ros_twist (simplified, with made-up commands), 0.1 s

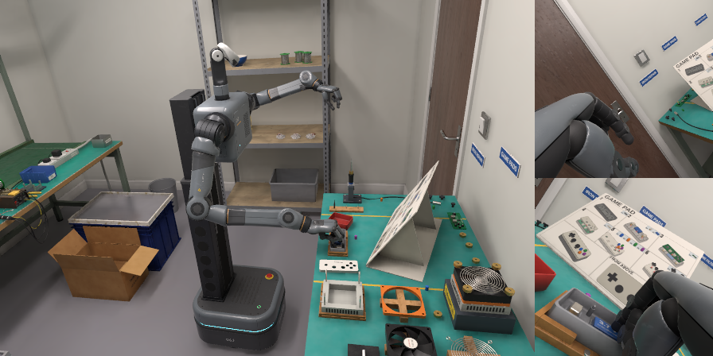R 564 -300 31, 52 7 -85, 85 1 52, 0, tips 23 44 81, 24 48 124, 6 44 75, -13 40 67. L 497 422 355, 37 -22 -90, -86 27 -42, 7, tips 16 -29 124, 25 -63 125, 6 -44 75, -13 -40 67. Base. Camera 647 -1534 910, -24 87 -44, 97 23 -8

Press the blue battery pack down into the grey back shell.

right_twist: {linear: {x: -0.006, y: -0.002, z: 0.074}, angular: {x: 0.00, y: 0.00, z: 0.00}}
right_gripper: {position: 0.000}
right_thumb: {thumb_x: 0.000, thumb_y: 0.000, thumb_z: 0.000}
right_index: {index_x: 0.000, index_y: 0.000, index_z: 0.000}
right_middle: {middle_x: 0.000, middle_y: 0.000, middle_z: 0.000}
right_ring: {ring_x: 0.000, ring_y: 0.000, ring_z: 0.000}
left_twist: {linear: {x: -0.003, y: 0.001, z: 0.001}, angular: {x: 0.00, y: 0.00, z: 0.00}}
left_gripper: {position: 0.007}
left_thumb: {thumb_x: 0.000, thumb_y: 0.000, thumb_z: 0.000}
left_index: {index_x: 0.000, index_y: 0.000, index_z: 0.000}
left_middle: {middle_x: 0.000, middle_y: 0.000, middle_z: 0.000}
left_ring: {ring_x: 0.000, ring_y: 0.000, ring_z: 0.000}
cmd_vel: {linear: {x: 0.000, y: 0.000}, angular: {z: 0.00}}
